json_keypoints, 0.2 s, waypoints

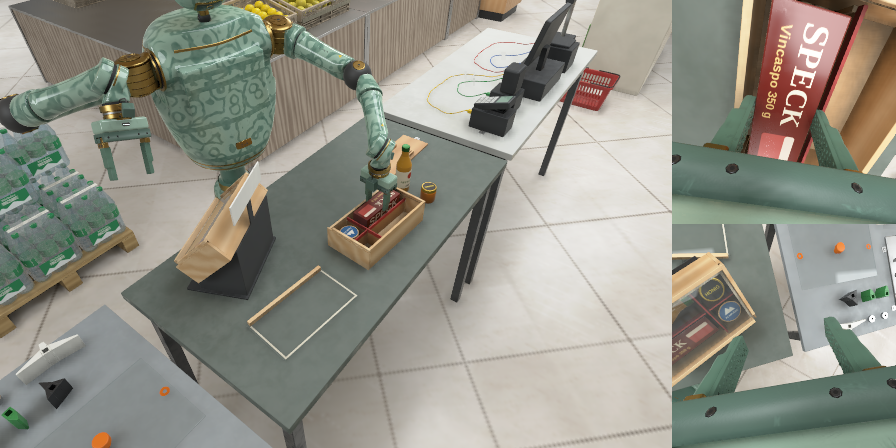R 391 -404 415, 46 -21 -86, 21 -92 34, 80. L 559 235 88, -2 1 -100, 99 17 -1, 57. Base. Camera 1355 -554 1020, -58 45 -68, 63 78 -2
{"right": {"points": [336.0, -378.3, 518.1, 381.0, -358.1, 397.9, 401.7, -449.7, 431.6]}, "left": {"points": [561.3, 233.8, 208.0, 597.4, 241.4, 87.5, 521.5, 228.2, 88.5]}, "base": [0.0, 0.0, 0.000]}

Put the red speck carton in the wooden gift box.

{"right": {"points": [335.7, -378.4, 518.2, 380.7, -358.2, 398.0, 401.4, -449.7, 431.7]}, "left": {"points": [561.7, 233.8, 207.5, 596.1, 241.0, 87.0, 523.6, 228.4, 88.0]}}
